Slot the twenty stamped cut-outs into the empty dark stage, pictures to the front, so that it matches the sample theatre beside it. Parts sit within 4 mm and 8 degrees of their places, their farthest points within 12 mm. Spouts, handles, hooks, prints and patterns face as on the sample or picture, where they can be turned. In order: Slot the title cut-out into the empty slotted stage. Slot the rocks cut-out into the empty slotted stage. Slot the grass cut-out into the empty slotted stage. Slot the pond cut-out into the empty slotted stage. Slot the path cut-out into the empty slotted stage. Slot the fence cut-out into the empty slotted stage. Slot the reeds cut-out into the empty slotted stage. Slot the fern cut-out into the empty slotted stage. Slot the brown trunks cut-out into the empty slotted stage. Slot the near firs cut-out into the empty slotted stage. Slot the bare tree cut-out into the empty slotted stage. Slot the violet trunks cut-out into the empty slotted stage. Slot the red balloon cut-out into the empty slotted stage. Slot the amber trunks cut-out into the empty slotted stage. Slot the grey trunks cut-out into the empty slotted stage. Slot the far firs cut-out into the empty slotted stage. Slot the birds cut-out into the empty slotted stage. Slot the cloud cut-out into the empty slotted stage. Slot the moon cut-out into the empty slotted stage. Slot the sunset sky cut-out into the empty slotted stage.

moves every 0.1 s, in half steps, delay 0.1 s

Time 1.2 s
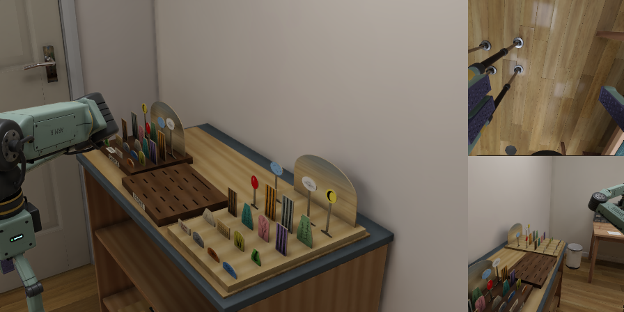C524 R422631411500600500569500427120e431596497

hold
B503498500
B510492500
B520484500
B530477499
B538471499
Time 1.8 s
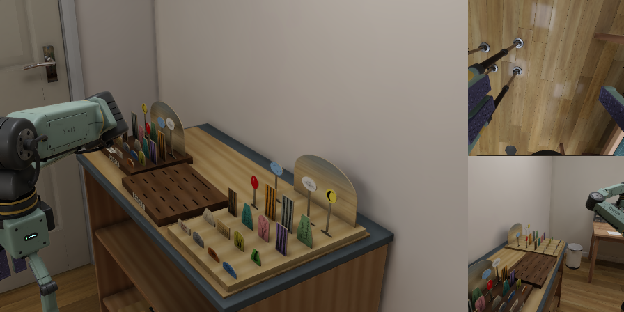C524 R431631411500600500569500427120e441596498

B544465499
B549461499
B550460499
B549462499
B547464499
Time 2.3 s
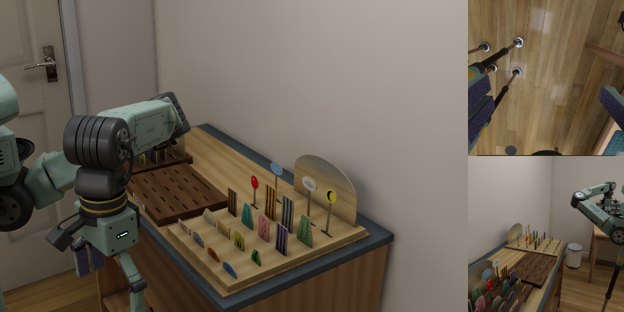C524 R463631414500600500568500427120e473596500

B542468499
B535473500
B527479500
B517486500
hold
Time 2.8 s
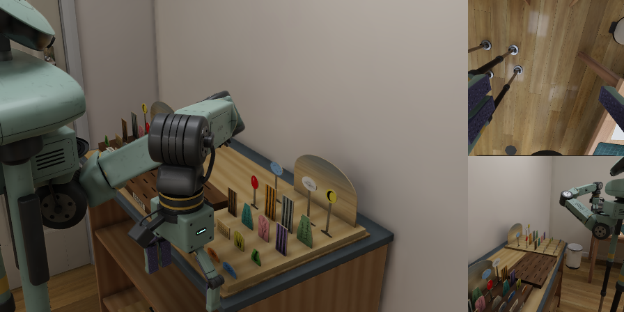C524 R486632416500600500568500427120e495596502

hold
hold
hold
hold
hold
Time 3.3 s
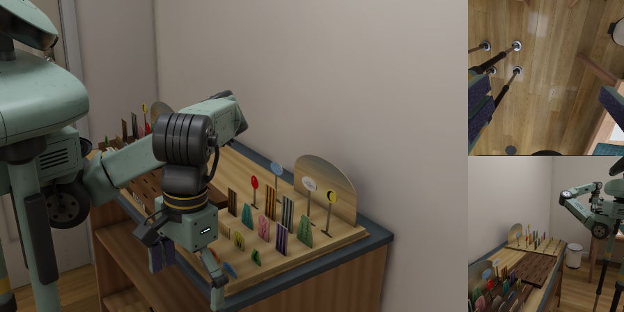C524 R485632416500600500568500427120e495596502

hold
R499504517500486500460
R496510538500474500460
R493516568500470500460
R492522590500470500460
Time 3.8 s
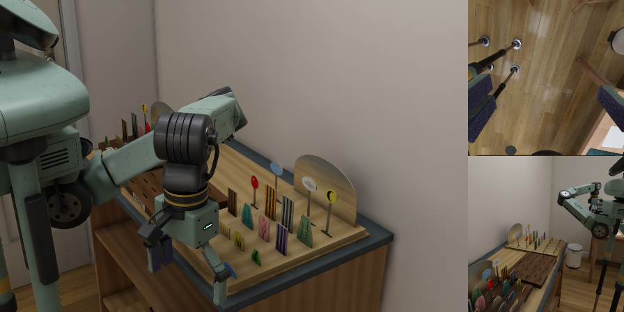C524 R485633421500600500577500436114e495595506

R491526601500468500460
R490528606500468500460
R489528610502468501460
R488528611500468503460
R491528611502468501460
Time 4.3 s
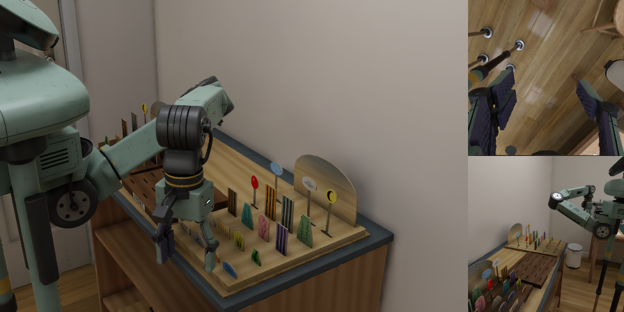C524 R482641452501600499593499464066e485600540

R490528608502470501460
R489528610502468501467
R489528610502468501500
R490528608502470501500e396522594
R491528611502468501500e380520587
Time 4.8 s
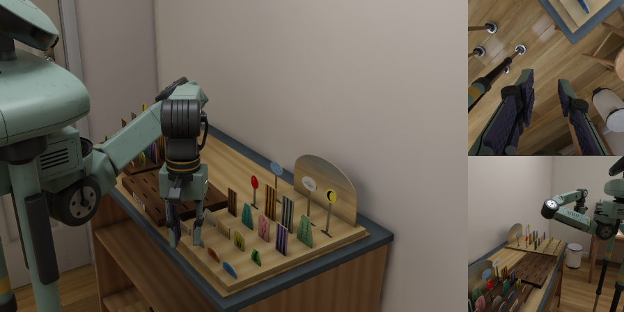C524 R479649481501600499600499492024e463609568

R489526607502468501500e372516576
R490528608502468501500e363514564
R491526607502470501500e356504546
R490528608502470501500e356508533
R489528610503468500500e356506521
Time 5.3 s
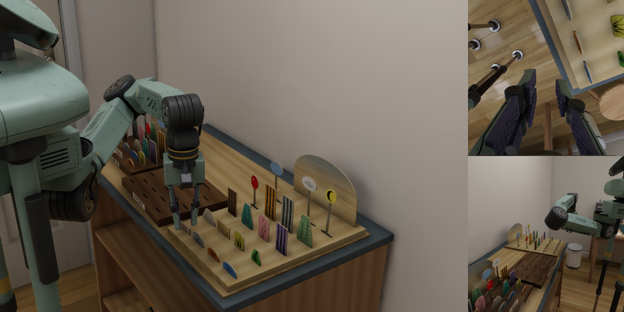C524 R476656510500600499598500521024e426613584

R489528610501468498500e362506506
R490528608501468498500e382520500
R491528607502468501500e406532498
R493534595502470501500
R495540576503472500500
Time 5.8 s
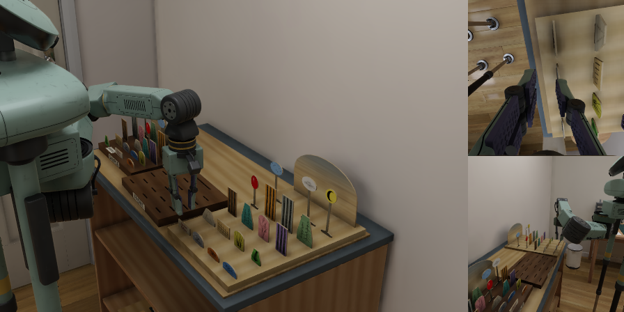C524 R473664538500600499588501548024e397620584

R495538549503482500500
R500532523
R502518507
R502506501
hold
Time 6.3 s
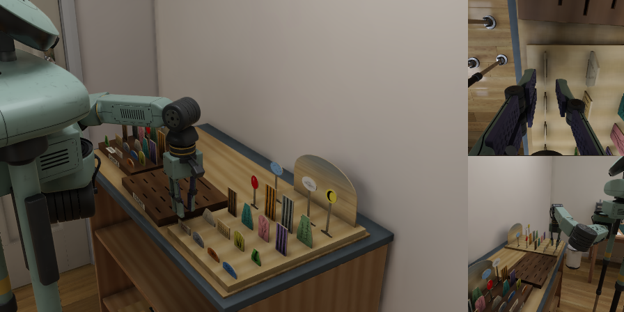C524 R472671545500600500584500555024e392624583

R500500500500498500500
hold
R500500500500500500500
R500502500
R498514499
R497528500
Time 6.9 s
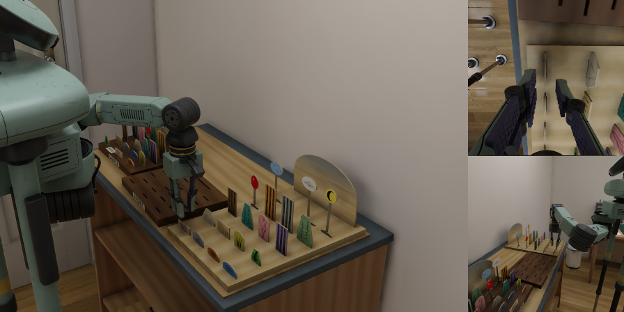C524 R472671545500600500583500555024e392625583

R498544503
R498552503
R500544500
R500530500500500500476
R500516500
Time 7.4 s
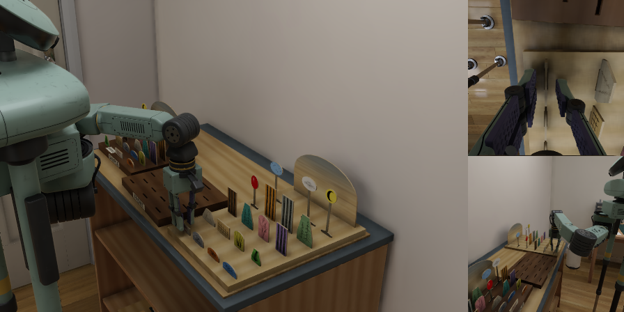C524 R472682545500600500583500555024e391630584

hold
hold
R500500500
hold
R500498500
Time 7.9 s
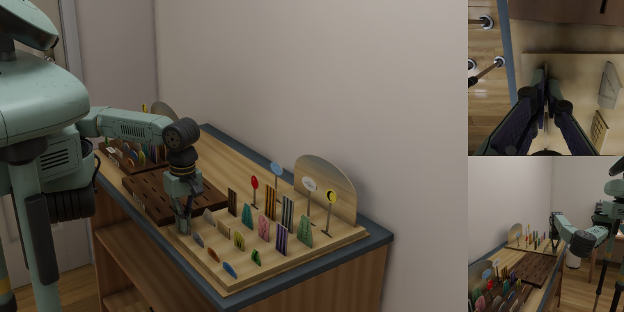C524 R472684545500600500583500555003e390630584

R500482500
R500466500
R500472500
hold
hold
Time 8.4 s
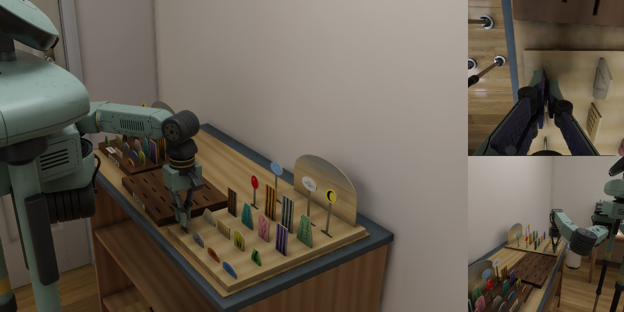C524 R472679545500600500583500555003e390628584

hold
R494490508
R485482519
R470482543500502500500
R454486563e422492470
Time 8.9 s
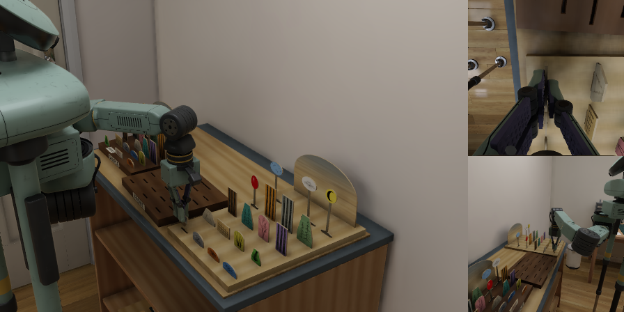C524 R468676550500600500584500555003e385628582

R445490576500504500500e410482459
R442490579e414488457
R441492583e426502459
R441492583502502501500e436482456
R440492582502504501500e443480456
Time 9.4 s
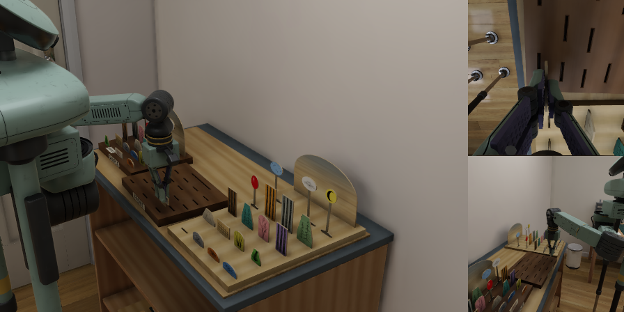C524 R453673571500600499585500553003e363625570

R441492581502504501500e452494464
R449504570e467512474
R459516557502502501500
R475524536
R489524517
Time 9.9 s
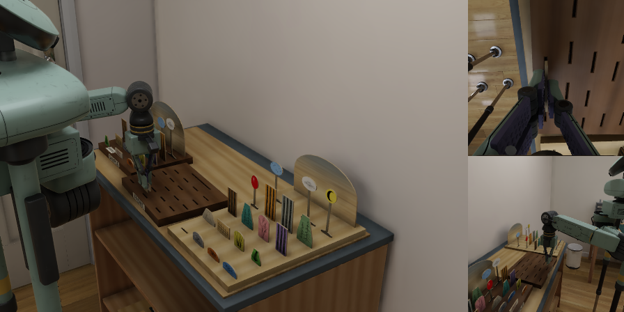C524 R440675588500600500586500551003e354627563

R496514505
hold
R500500500
hold
hold
R500504500
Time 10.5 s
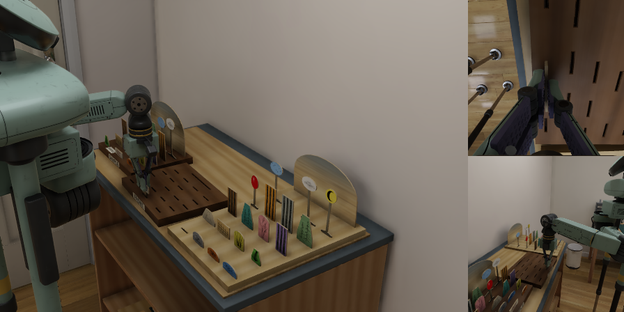C524 R440677588500600500586500551003e354628563

R500510500
R500512500
R501512498
R501510498
R502512501
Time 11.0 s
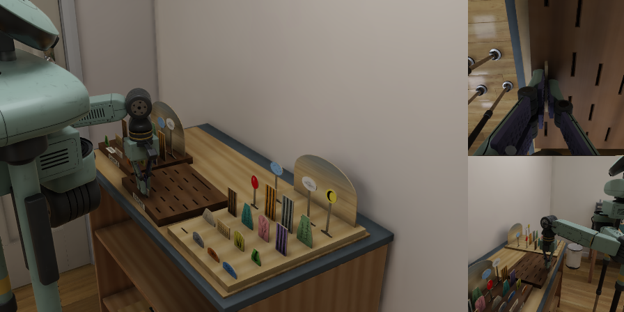C524 R440680588500600500586500551003e354630563

R502512501
R500512500
R500508500
hold
hold
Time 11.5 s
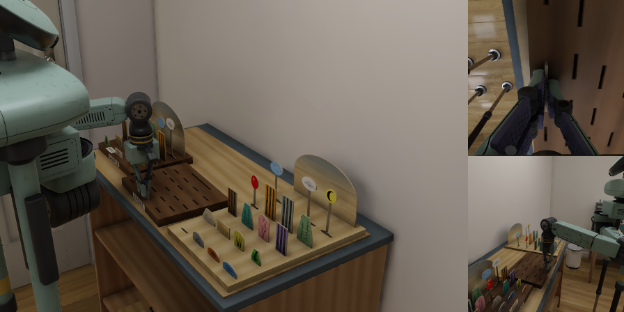C524 R440682588500600500586500551003e354631563

R500502500500500500510
R500502500500500500508
hold
hold
hold
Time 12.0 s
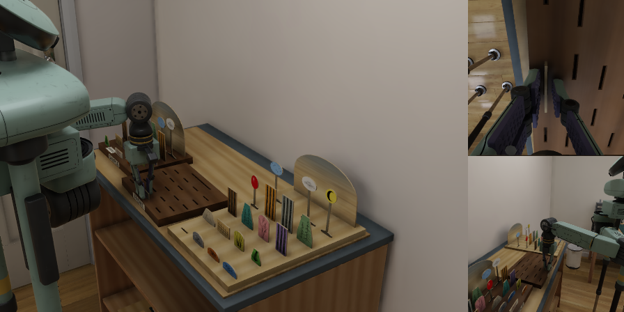C524 R440682588500600500586500551014e354631563

hold
hold
hold
hold
R500482500
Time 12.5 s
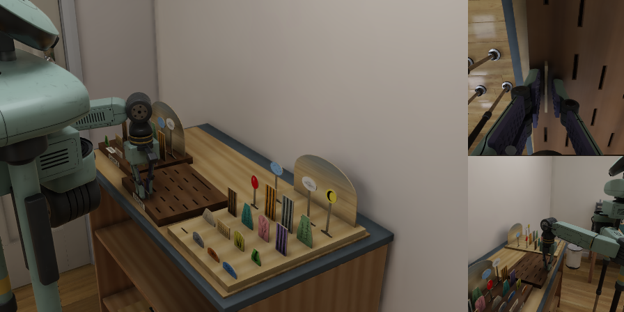C524 R440682588500600500586500551014e354631563

R502466497
R513462483
R526468462
R542478442500498500500
R554486423
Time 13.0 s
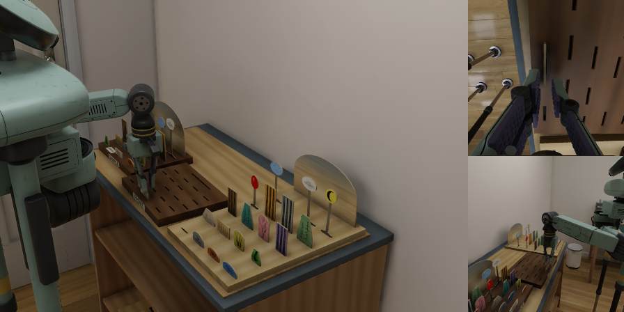C524 R445674581500600500586500551014e357625566

R560492415499498502500
R561492413
R561492413498498499500
R560490415498496499510
R561490413
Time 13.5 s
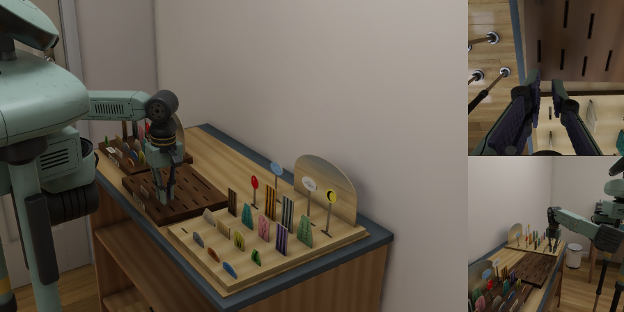C524 R462672558499600500585500553015e374618575

R560492415498498499500
R563492415498498499500
R559494417498498499500
R553504424498498499500
R545514438
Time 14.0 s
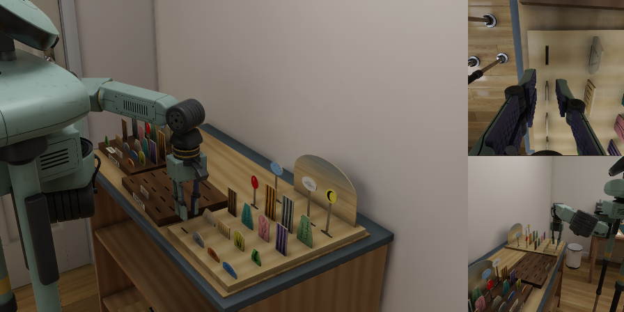C524 R477670536499600500584500555024e400608582

R528522463
R513524483
R505516494
hold
hold
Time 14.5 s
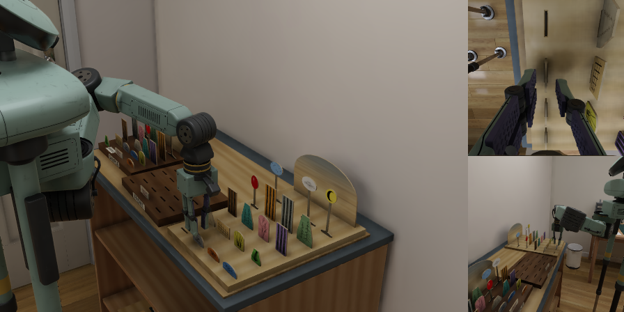C524 R482675530500600500584500555024e408608582

hold
hold
R500524500
R500544500
R499542502
R498530499500500500476
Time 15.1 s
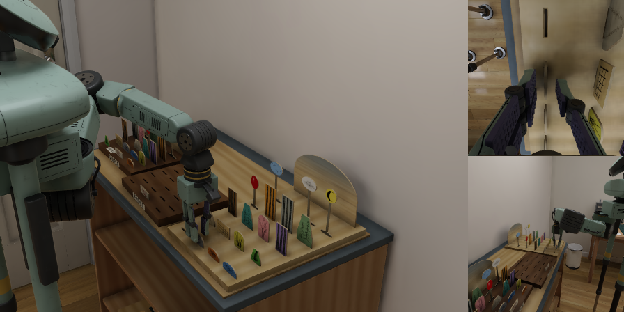C524 R482681530500600500584500555024e409611583

R498516499
hold
hold
R500500500
hold
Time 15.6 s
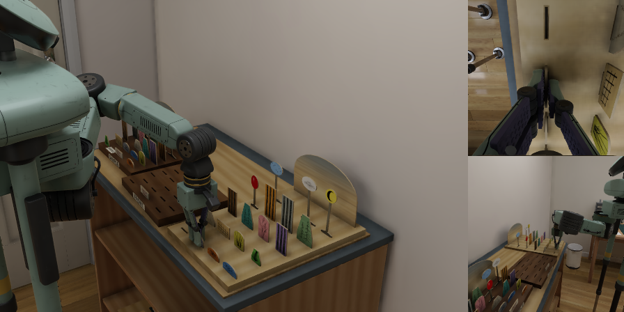C524 R481684530500600500584500555003e409612584

R500498500
R500482500
R500466500
R500472500
hold
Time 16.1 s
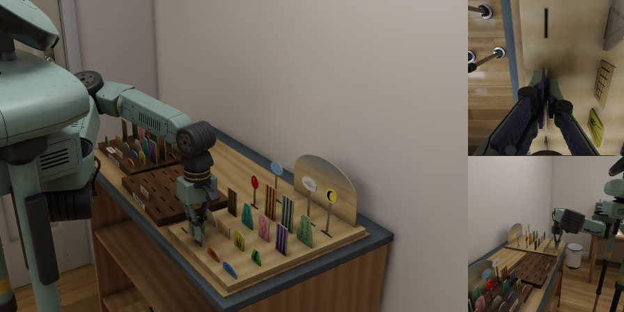C524 R481679530500600500584500555003e408610583

hold
hold
hold
R496492509
R487482523
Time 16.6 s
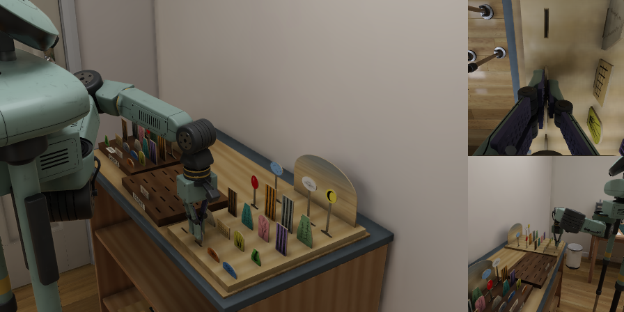C524 R481678531500600500584500555003e407610583

R474482548
R464488570500502500500
R457494583
R454494590
R452494589502502501500
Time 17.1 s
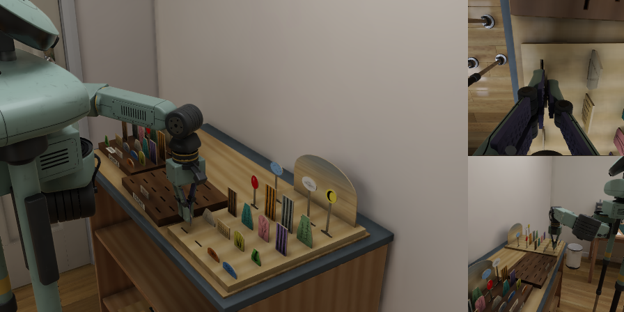C524 R471675549500600499584500554003e386614580

R450494592
R452494589502502501500
R451492594
R451494591502502501500
R452494592
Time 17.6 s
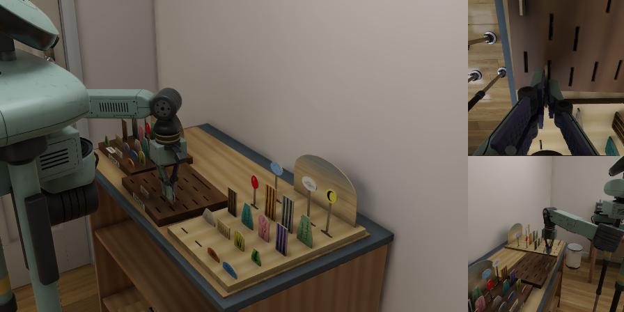C524 R458673573500600499585500553003e368620572

R452494592502504501500
R455496589
R458508578
R465518566
R480524540
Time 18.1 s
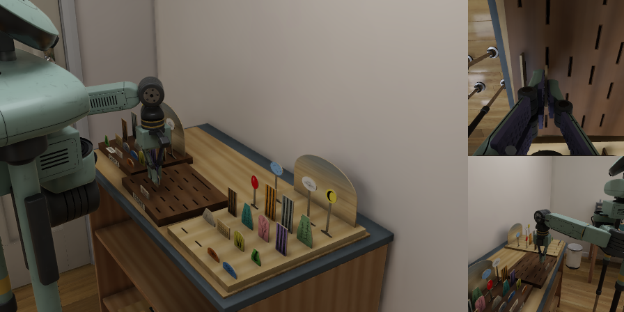C524 R446674595500600499586501551003e361624568

R491524518501502498500
R499516504
hold
hold
hold
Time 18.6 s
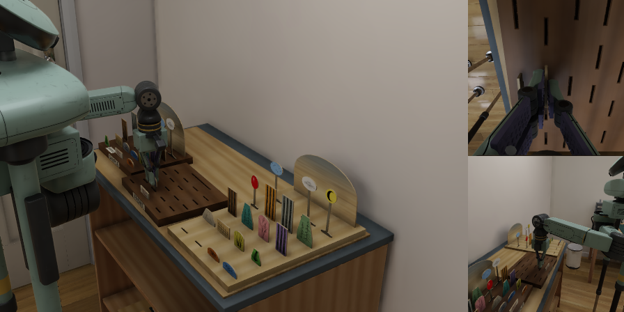C524 R445677598500600500586500550003e360626568

R500500500
R500504500
R500508500
R500512500
R500512500
R500512500
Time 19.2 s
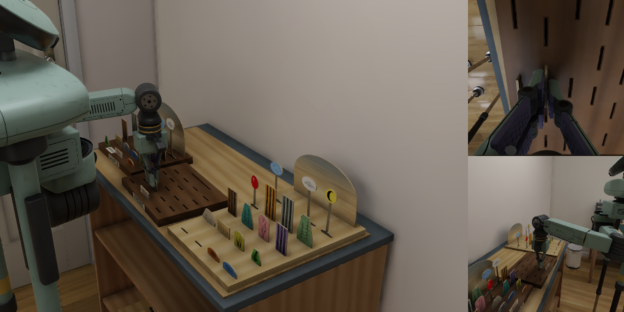C524 R445679598500600500586500550003e360627568

R500512500
R500512500
R500512500
R500508500
hold
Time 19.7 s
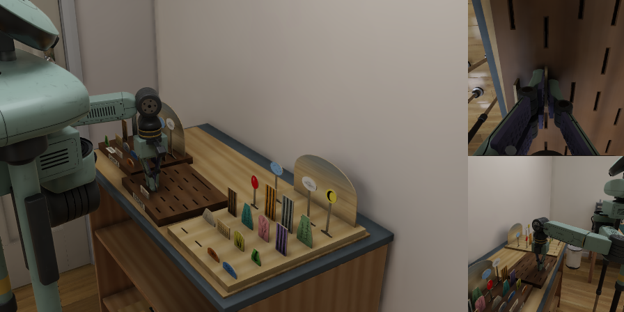C524 R445682598500600500586500550003e360628568

hold
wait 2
R500502500500500500510
R500502500500500500508
hold
hold
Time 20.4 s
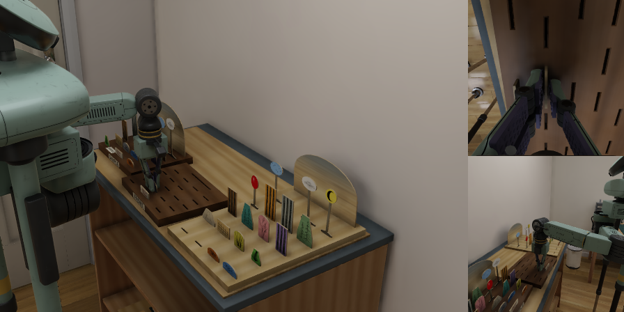C524 R445682598500600500586500550014e360628568

hold
hold
hold
hold
R500482500
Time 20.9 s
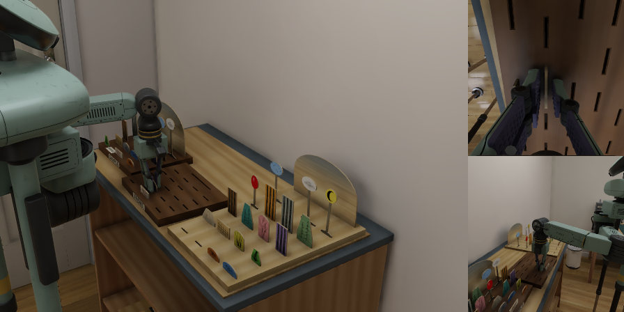C524 R445682598500600500586500550014e360628568

R502464497
R511450483
R520448465
R533460440500498500500
R546476420
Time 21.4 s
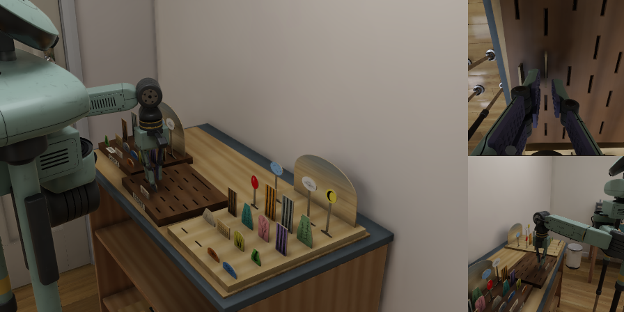C524 R447673594500600500586500550014e361623568

R551490410499498502500
R550498408499498502500
R553502404
R553502404498498499500
R552500409
